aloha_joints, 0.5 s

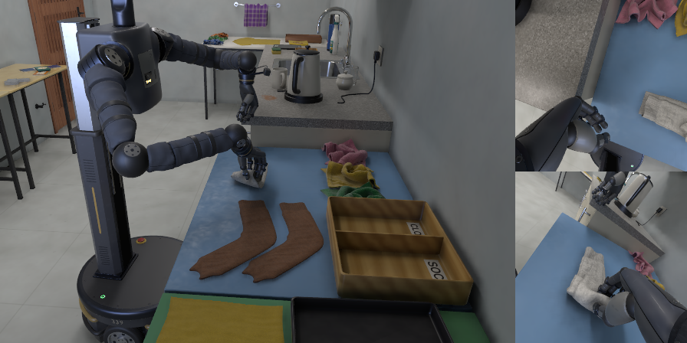R joints 38 44 -52 101 78 -57 -35, 493 -121 43, 3 8 -100, 30 95 9, 7, tips 16 39 123, 21 61 126, 4 61 125, -13 56 122, -28 57 109. L joints 60 53 -63 119 79 -96 119, 421 164 146, -33 -58 -74, -42 -61 67, 6, tips 15 -37 125, 21 -57 125, 4 -57 125, -13 -58 121, -28 -60 109. Torso joints 686. Base. Camera 697 -1381 670, -12 89 -43, 99 15 2
[1.054, 0.925, -1.099, 2.076, 1.377, -1.671, 2.069, 0.06, 0.015, -0.037, 0.125, 0.021, -0.057, 0.125, 0.004, -0.057, 0.125, -0.013, -0.058, 0.121, -0.028, -0.060, 0.109, 0.671, 0.767, -0.905, 1.760, 1.366, -1.001, -0.607, 0.08, 0.016, 0.039, 0.123, 0.021, 0.061, 0.126, 0.004, 0.061, 0.125, -0.013, 0.056, 0.122, -0.028, 0.057, 0.109, 0.686, 0.000, 0.000, 0.000]

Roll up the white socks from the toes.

[1.054, 0.926, -1.099, 2.076, 1.377, -1.670, 2.068, 0.06, 0.015, -0.037, 0.125, 0.021, -0.058, 0.125, 0.004, -0.057, 0.125, -0.013, -0.058, 0.121, -0.028, -0.060, 0.109, 0.884, 0.605, -1.049, 1.705, 1.225, -1.311, -0.473, 0.00, 0.017, 0.052, 0.118, 0.020, 0.052, 0.122, 0.004, 0.057, 0.124, -0.013, 0.056, 0.122, -0.028, 0.058, 0.109, 0.686, 0.000, 0.000, 0.000]
